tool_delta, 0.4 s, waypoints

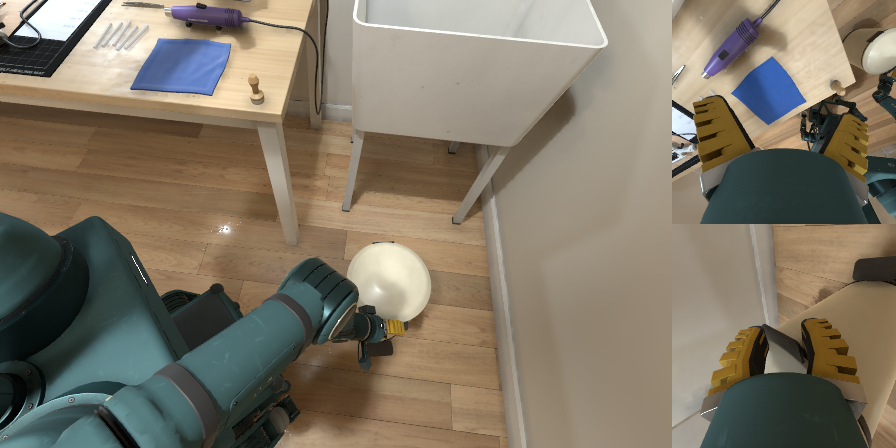R 174 923 167, 74 67 5, -67 74 -5, 39. L -234 269 755, 0 100 0, 62 0 -79, 87. Camera 1281, 2 88 47, 100 -3 0

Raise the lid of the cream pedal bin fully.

R491452463510516479499 L500500500500500500501
